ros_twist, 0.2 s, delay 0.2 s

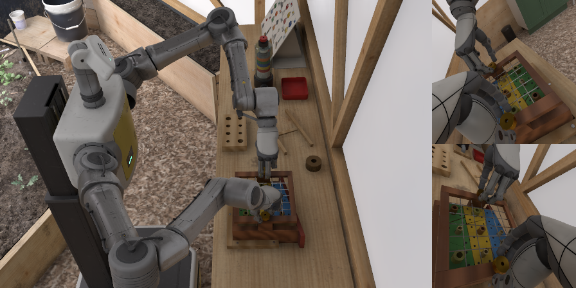R 560 -239 138, 0 -1 -100, 66 75 -1, 29, tips 15 29 134, 26 74 135, 7 74 135, -11 45 65. L 567 -49 139, 0 2 -100, -4 100 2, 29, tips 15 -28 134, 26 -74 135, 7 -74 135, -11 -45 66. Base. Camera 517 -1117 1268, -7 73 -69, 100 3 -7

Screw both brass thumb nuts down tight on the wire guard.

right_twist: {linear: {x: 0.002, y: 0.003, z: 0.003}, angular: {x: 0.01, y: 0.01, z: 1.32}}
right_gripper: {position: 0.029}
right_thumb: {thumb_x: 0.000, thumb_y: 0.000, thumb_z: 0.000}
right_index: {index_x: 0.000, index_y: 0.000, index_z: 0.000}
right_middle: {middle_x: 0.000, middle_y: 0.000, middle_z: 0.000}
right_ring: {ring_x: 0.000, ring_y: 0.000, ring_z: 0.000}
left_twist: {linear: {x: -0.004, y: -0.001, z: 0.001}, angular: {x: -0.01, y: 0.00, z: 1.38}}
left_gripper: {position: 0.030}
left_thumb: {thumb_x: 0.000, thumb_y: 0.000, thumb_z: 0.000}
left_index: {index_x: 0.000, index_y: 0.000, index_z: 0.000}
left_middle: {middle_x: 0.000, middle_y: 0.000, middle_z: 0.000}
left_ring: {ring_x: 0.000, ring_y: 0.000, ring_z: 0.000}
cmd_vel: {linear: {x: 0.000, y: 0.000}, angular: {z: 0.00}}
